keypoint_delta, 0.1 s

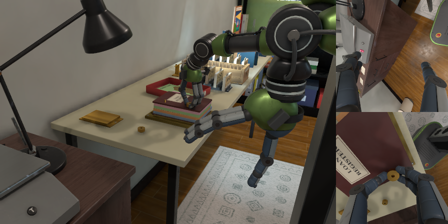R 96 396 1039, 1 100 0, 63 0 -78, 18, tips 0 -17 145, 12 17 146, -12 18 147. L 109 272 448, -59 81 6, 81 59 -6, 126, tips 0 75 145, 12 -74 147, -12 -74 147. Base. Camera 1286, 1 39 92, 100 -3 0

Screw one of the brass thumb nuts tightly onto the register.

R499500501511500487491500509t500506498i500496499m500492497 L500500500 B500500500
